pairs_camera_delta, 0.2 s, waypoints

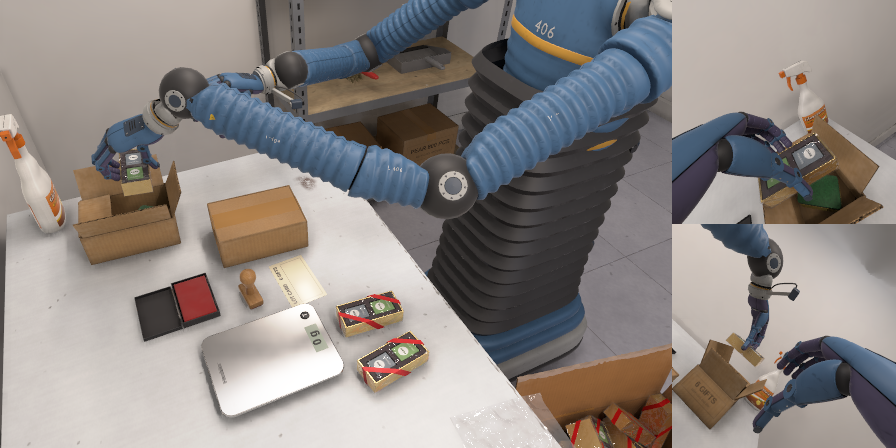R -285 -228 1184, -62 78 10, -53 -32 -79, 72, tips 15 -2 142, 23 85 142, 6 85 142, -11 86 137. L -404 -120 1050, -22 50 84, 93 -14 33, 58, tips 15 -5 144, 23 -79 142, 6 -79 142, -11 -79 138. Camera 1555, 0 -74 -67

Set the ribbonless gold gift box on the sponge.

R: position x=+0 y=+0 z=+0 rotation rx=+0.1 ry=+0.1 rz=-0.1 grip=-1 thumb thumb_x=+0 thumb_y=+1 thumb_z=+0 index index_x=+0 index_y=+0 index_z=+0 middle middle_x=+0 middle_y=+0 middle_z=+0 ring ring_x=+0 ring_y=+0 ring_z=+0 | L: position x=-17 y=-6 z=+13 rotation rx=+0.1 ry=-0.4 rz=-2.7 grip=-15 thumb thumb_x=+1 thumb_y=-14 thumb_z=+2 index index_x=-1 index_y=+8 index_z=-1 middle middle_x=+0 middle_y=+3 middle_z=-1 ring ring_x=+0 ring_y=+3 ring_z=+0
